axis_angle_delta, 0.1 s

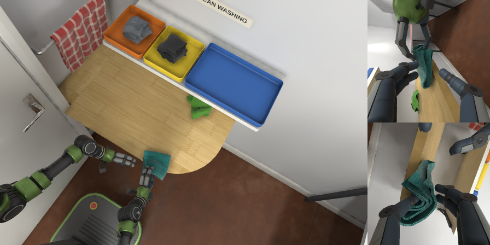R 448 -120 42, 96 27 -13, 2 38 92, 24, tips 0 -21 145, 12 20 146, -12 19 147. L 428 -18 35, 27 -91 -31, -9 30 -95, 40, tips 0 29 145, 12 -28 147, -12 -28 146. Base. Camera 256 -249 1284, 36 9 -93, 50 -86 11

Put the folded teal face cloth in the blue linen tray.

right position: 0.0 -0.1 -0.2; gripper: 1.8; thumb: 0.0 0.3 -0.1; index: 0.0 -0.2 -0.1; middle: 0.0 -0.3 -0.1
left position: 0.0 0.0 0.0; gripper: 4.0; thumb: 0.0 0.0 0.0; index: 0.0 0.0 0.0; middle: 0.0 0.0 0.0
